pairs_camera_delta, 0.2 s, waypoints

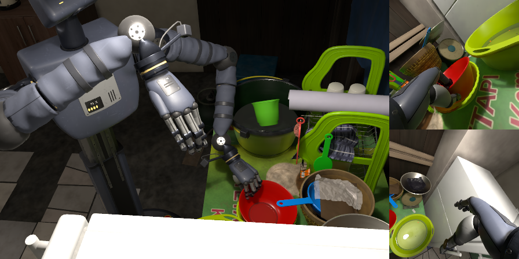R -20 0 821, 10 72 68, 61 50 -62, 96, tips 15 -12 123, 21 106 124, 4 106 125, -13 107 122, -28 104 102. L 198 243 1404, 29 85 44, -51 -25 82, 0, tips 16 -36 125, 21 -49 125, 5 -48 123, -12 -47 122, -27 -59 108. Camera 2016, -10 -72 -68

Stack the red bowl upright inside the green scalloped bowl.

R: position x=+0 y=-1 z=+0 | L: position x=+2 y=+6 z=+6 thumb thumb_x=+3 thumb_y=-35 thumb_z=-17 index index_x=-3 index_y=+21 index_z=-10 middle middle_x=+0 middle_y=+4 middle_z=-3 ring ring_x=+1 ring_y=+4 ring_z=-2 little little_x=+0 little_y=+0 little_z=+0
